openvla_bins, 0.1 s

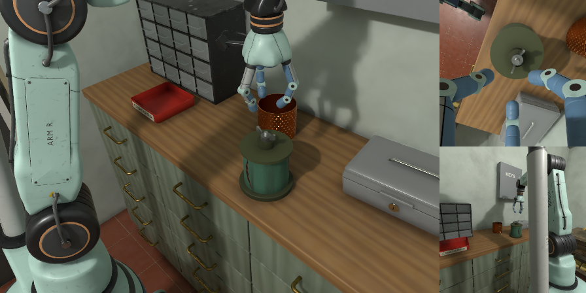R 96 -99 743, 7 78 62, 78 -43 45, 47, tips 0 -34 147, 26 15 147, -26 15 147. Base. Camera 638, -8 -78 -62

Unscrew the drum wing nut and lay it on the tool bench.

128 128 128 128 128 128 72 128 128 129 132 131 130 124 131 130 128 128 128
